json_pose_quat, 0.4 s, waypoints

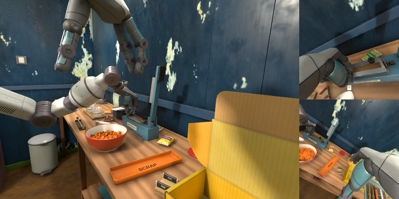R 578 -353 359, 0 0 -100, 100 0 0, 119, tips 21 -14 152, 30 130 154, 6 130 155. L 896 117 101, 0 -1 -100, -94 -35 1, 13, tips 23 -41 153, 34 -73 154, 9 -76 154. Base. Camera 472 -652 345, 58 79 -18, 81 -59 2
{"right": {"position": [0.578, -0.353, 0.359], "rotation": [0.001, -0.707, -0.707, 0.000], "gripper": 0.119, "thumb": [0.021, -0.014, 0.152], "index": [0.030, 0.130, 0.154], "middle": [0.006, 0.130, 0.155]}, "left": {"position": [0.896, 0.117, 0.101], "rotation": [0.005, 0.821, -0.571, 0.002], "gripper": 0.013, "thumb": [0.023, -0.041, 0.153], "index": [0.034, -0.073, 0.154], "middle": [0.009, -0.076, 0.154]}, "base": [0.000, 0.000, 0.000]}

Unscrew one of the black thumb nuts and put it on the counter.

{"right": {"position": [0.577, -0.353, 0.359]}, "left": {"position": [0.896, 0.119, 0.101], "rotation": [0.004, 0.799, -0.601, 0.002], "gripper": 0.015, "thumb": [0.023, -0.040, 0.153], "index": [0.034, -0.074, 0.154], "middle": [0.009, -0.077, 0.154]}}
